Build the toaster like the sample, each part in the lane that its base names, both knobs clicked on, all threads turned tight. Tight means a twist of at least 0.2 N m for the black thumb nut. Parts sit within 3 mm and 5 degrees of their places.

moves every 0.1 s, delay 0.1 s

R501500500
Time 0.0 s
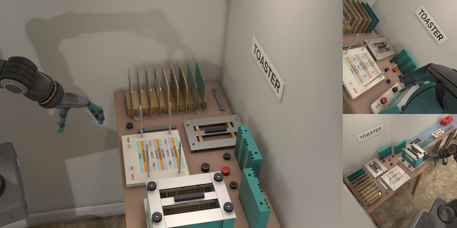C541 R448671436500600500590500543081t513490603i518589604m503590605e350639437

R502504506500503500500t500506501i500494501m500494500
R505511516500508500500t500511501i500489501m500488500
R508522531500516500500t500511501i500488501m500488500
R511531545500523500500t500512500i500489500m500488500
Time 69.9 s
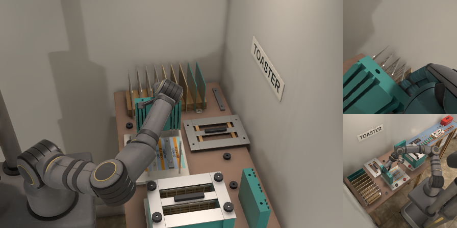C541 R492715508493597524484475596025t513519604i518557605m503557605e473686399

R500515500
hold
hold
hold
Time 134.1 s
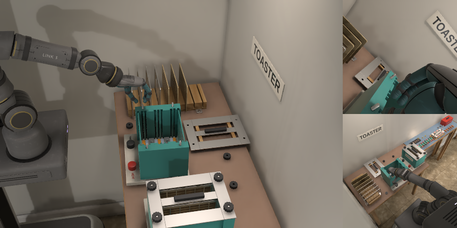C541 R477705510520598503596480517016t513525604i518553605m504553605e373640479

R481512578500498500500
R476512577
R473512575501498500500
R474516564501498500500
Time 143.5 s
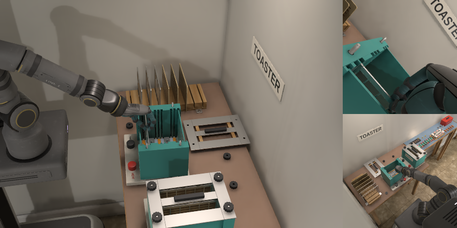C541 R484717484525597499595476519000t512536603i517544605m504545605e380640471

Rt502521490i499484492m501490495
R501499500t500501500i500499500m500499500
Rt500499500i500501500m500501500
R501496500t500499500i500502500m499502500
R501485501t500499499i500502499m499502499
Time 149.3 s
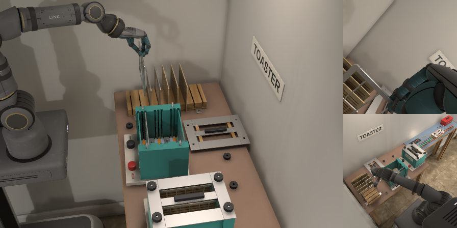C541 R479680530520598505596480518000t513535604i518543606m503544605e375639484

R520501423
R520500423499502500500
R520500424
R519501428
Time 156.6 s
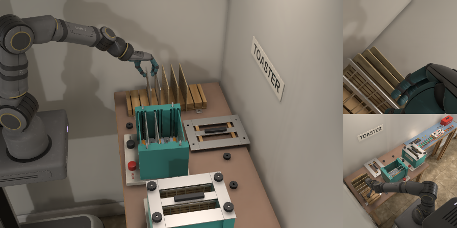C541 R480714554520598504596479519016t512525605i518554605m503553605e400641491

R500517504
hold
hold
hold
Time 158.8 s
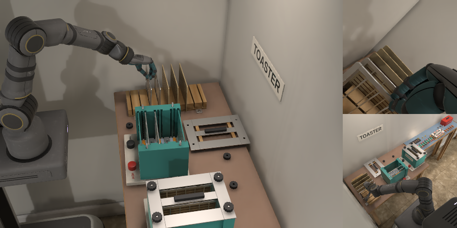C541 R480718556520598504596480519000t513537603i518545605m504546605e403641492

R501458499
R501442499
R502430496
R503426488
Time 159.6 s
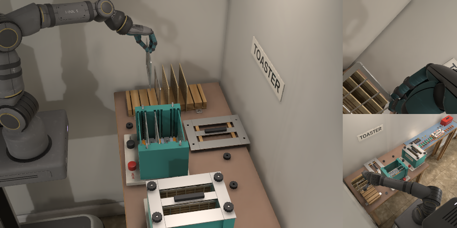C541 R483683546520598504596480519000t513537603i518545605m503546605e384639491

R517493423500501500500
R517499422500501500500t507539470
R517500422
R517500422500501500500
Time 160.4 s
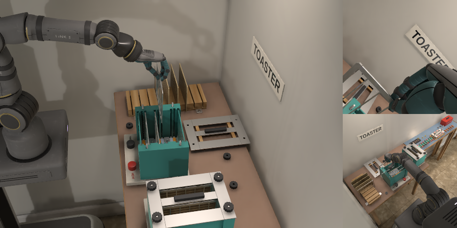C541 R495680496520598504597480516000t512537603i518545605m503546605e384638486

R507507470
hold
R501503495500501500500
hold
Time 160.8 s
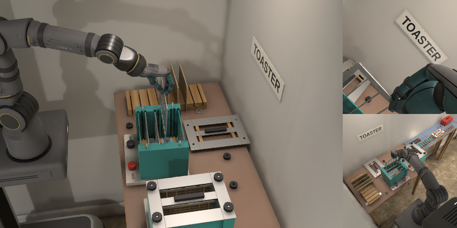C541 R498682486520598503597480516000t512537603i518545605m503546605e386638485

hold
hold
R500500498501499498500
R500501496502499497500
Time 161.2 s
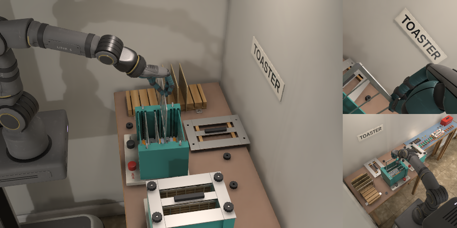C541 R498682486521598504597479515000t512537603i518545605m503546605e386638485

R500502496
R500504498
R501506499
R501507499
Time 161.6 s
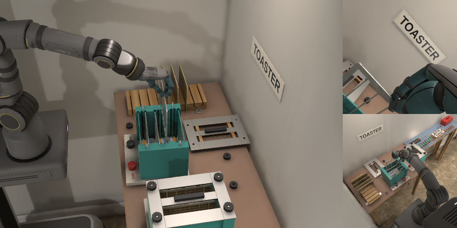C541 R498684485523597505596477516000t512537603i518545605m503546605e385638485

R501506497t507538471m502482488
R501504497
R500504498499500500500
R500504501498500499500
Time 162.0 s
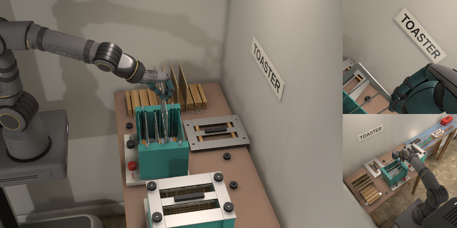C541 R498685484523597505596477516000t512537603i518545605m503546605e386638485

R500505504496500499500
R500504506496500499500
R500503505
R500502502498500500500
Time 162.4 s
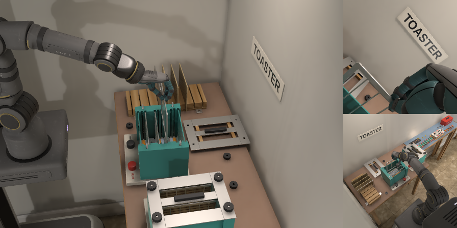C541 R498687485524597501596476517000t512537603i518545605m503546605e385638486

hold
R501500500
hold
hold
R500509500
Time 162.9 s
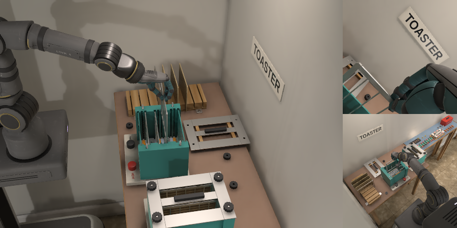C541 R498687486524597500596476517000t512537603i518545605m503546605e385638486

R500520500
R500532500
R501539499
R501545499
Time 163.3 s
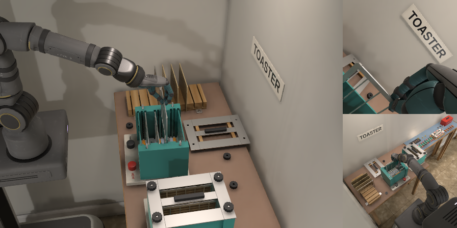C541 R498694486524597500596476517000t512537603i518545605m503546605e386638485

R501549499
R500546500
R500540499
R500531499
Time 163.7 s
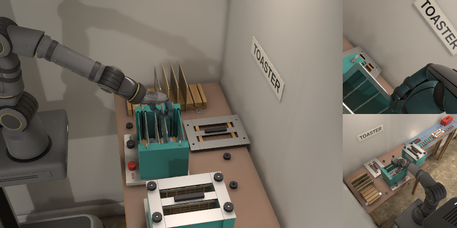C541 R498710486524597500596476517000t512537603i518545605m503545605e391639485

R500522499t507538472i497470479
R500513500
hold
hold
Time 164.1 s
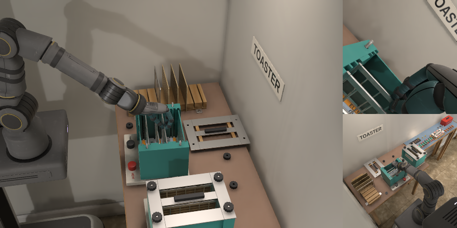C541 R498717486524597500596476517000t512537603i518545605m503545605e394639484

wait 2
Rt503522489i498484492m501490495
R501499499t500501500i500499500m500499500
Rt500499500i500501500m500501500
R501496500t500499500i499502500m499502500
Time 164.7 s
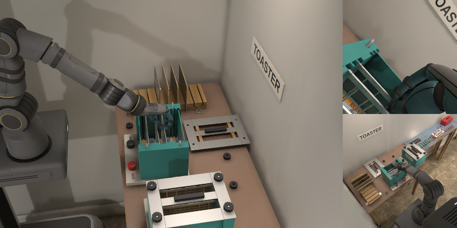C541 R498717486524597500596476517000t513534604i519546606m504547606e394639484

R501486502t500499499i499502499m500502499
R500474507t500499499i499502499m500502499
R498469525501500500500t500492500i499507500m500506500
R496473546501499501500i500506500m500505500
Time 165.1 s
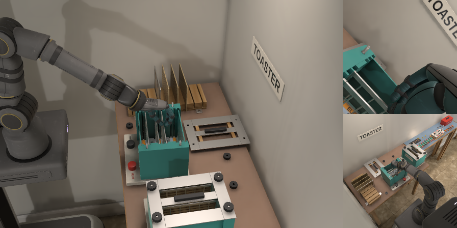C541 R497711488524597501596476517005t513532604i518550605m503550605e391639485

R494485564i500504501
R493496573m500501500
R493503577501500501500
R493506579501499501500
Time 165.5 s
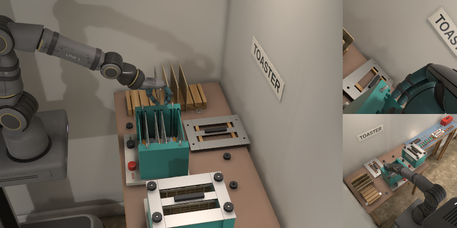C541 R494707511522597501596478518015t513526604i518554606m503553605e388638488

R494507579502499501500
R494506579502499501500
R494506579
R494506577
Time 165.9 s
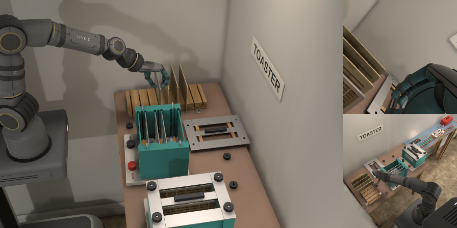C541 R491710538520598502596479519016t513526604i518554606m503553605e396639489

R494511566502499500500
R495517552
R497523530
R499524514
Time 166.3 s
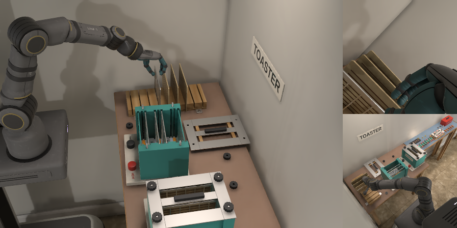C541 R488715557520598504596479519016t513526604i518554606m503553605e407643493

R500517503
hold
hold
hold
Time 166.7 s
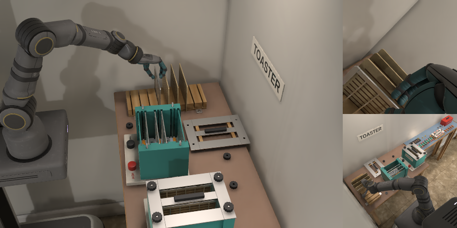C541 R488719558520598504596479519016t513526604i518554606m503553605e409644494

R501500499
hold
R501501499t500504500i500494499m500495500
R502502499
R502502499500501501500t500504500i500494500m500495500
Rt500504500i500496500m500495500
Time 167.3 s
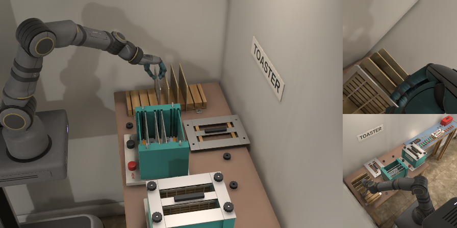C541 R488720558520598504596479519007t513529604i518548605m503549605e410644494

Ri500496500m500495500
Rt500504500i500495500m500495500
Rt500504500i500496500m500496500
Rt501509497i500495497m500497498
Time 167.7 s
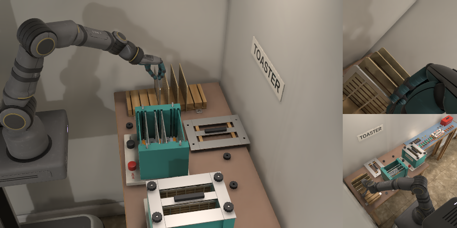C541 R488720558520598504596480518001t513531605i518544606m503544606e410644494

Rt503526487i499484491m501492495
Rt506539473i498475483m501487491
R500498499t507540470i498473482m501485490
R500497499i499471481m501483490
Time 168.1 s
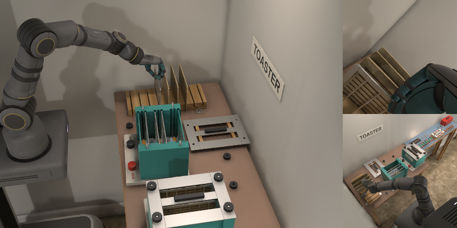C541 R488720558520598504596480518000t513535603i517544605m504544605e410644494

R500495500m501483489
R501493500i498471480
R501485499t507537472
R501473499
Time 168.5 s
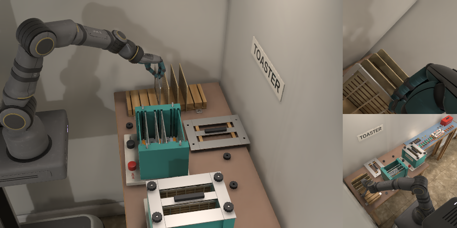C541 R488718558520598504596480519000t513536603i517544605m503545605e409644494

R500455499
R500438499
R501427494
R503423485
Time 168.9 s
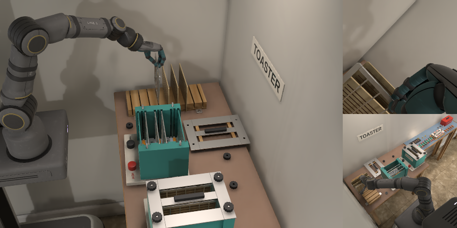C541 R489700558520598504596480518000t513536603i517544605m503544605e403641492

R507431469500500500500
R511446450
R514464434500501500500
R516478424
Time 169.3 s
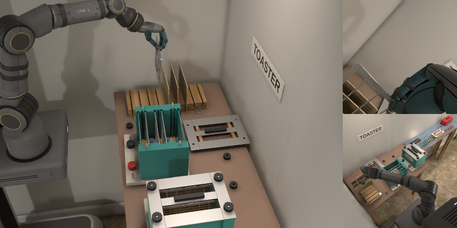C541 R492680544520598504596480518000t513536603i517544605m503544605e394639490

R517487420
R517491418500501500500
R517491418
R517491418499502500500
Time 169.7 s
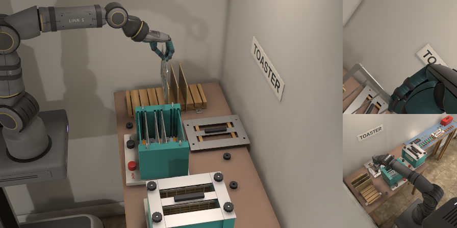C541 R499676517520598504597480517000t513536603i517544605m503544605e389639489

R516495421
R516502423
R513513438
R508523459
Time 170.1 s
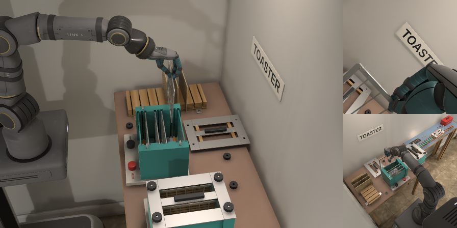C541 R505676492520598503597480516000t513536603i517544605m503544605e392639485

R504524481500501500500
R501516494
hold
R500502499
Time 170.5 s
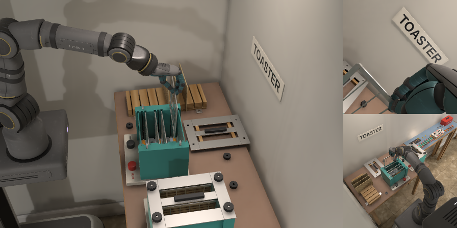C541 R506682487520598503597480515000t513536603i517544605m503544605e393639484

Rt506537473m502482489
hold
R501500500500499500500
R500500499503498498500
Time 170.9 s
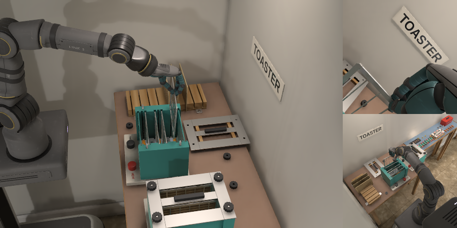C541 R506682487520598503597480515000t513536603i517544605m503544605e393639484

R500500497505496496500
R500501496505497496500
R501502497
R501505499
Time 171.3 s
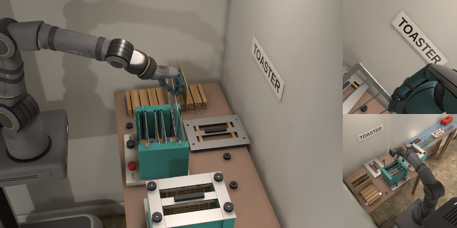C541 R506683486523597508595475517000t513536603i517544605m503544605e393639484

R501506499
R501506498
R501504497
R500504498499500500500
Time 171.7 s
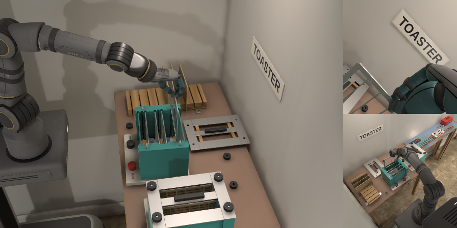C541 R506685486524597508595475517000t513536603i517544605m503544605e393639484

R500504501497500500500m502482487
R500505504496500500500
R500505506496500499500
R500503505497500499500
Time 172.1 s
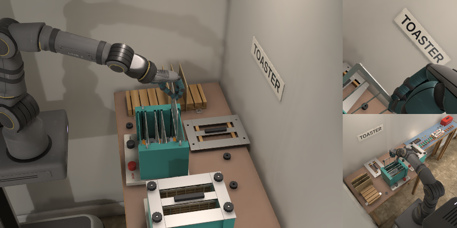C541 R506686486524597505595476518000t513535603i517544605m503544605e393639484

hold
hold
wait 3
R500500499
hold
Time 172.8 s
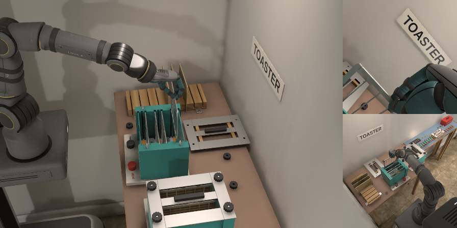C541 R506687487525597504595475518000t513535603i517544605m503544605e392639485

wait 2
R500509499
R500519499
R500532500
R500539500
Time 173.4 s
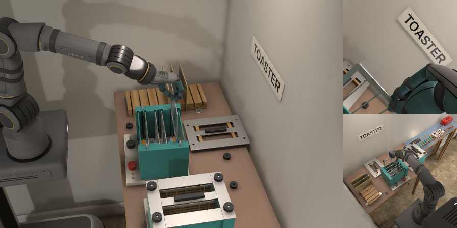C541 R506690487525597504595475518000t513535603i517544605m503544605e393639484

R500546500
R500549499t505537474
R500546499
R500540499e514503488
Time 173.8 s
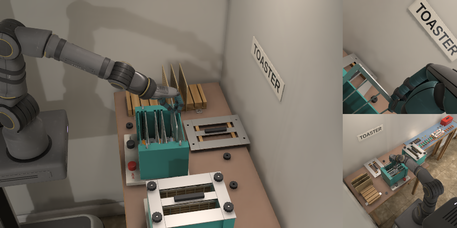C541 R506706487525597504595475519000t513535603i517544605m503544605e397640483

R500531500
R500522500
R500512500
hold
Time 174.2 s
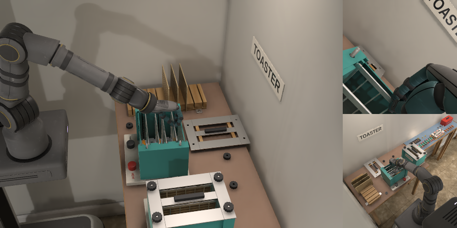C541 R506716487525597504595475518000t513535603i517544605m503544605e401641479

hold
hold
Rt503530482i498477486m501486491
Rt501511496i499491497m500495498
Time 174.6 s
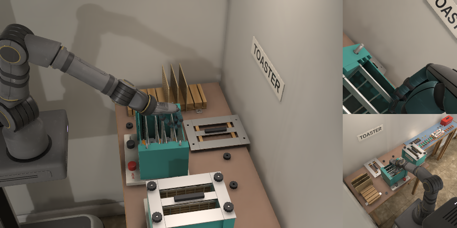C541 R506717487525597504595475518000t513535603i517544605m503544605e401641479

R501498500t500499500i500501500m500501500
R501496500t500499500i500501500m500501500
R500484501t500499499i500502499m500502499
R499472506t500499499i500502499m500502499
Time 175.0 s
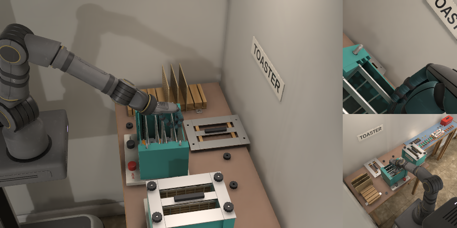C541 R506715487525597504595475518001t513532604i517546605m503546605e400640480

R498464523500500501500t500495500i500506500m500506500
R496465543t500493500i500507500m500507500
R494479562500500502500t500494501
R493494572500500502500m500503500
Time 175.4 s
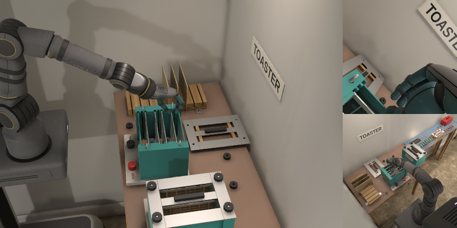C541 R504704499523597503595476519014t513526604i517552605m503552605e395639485

R492506577
R493510579501500502500
R493510580
R493510580501500502500
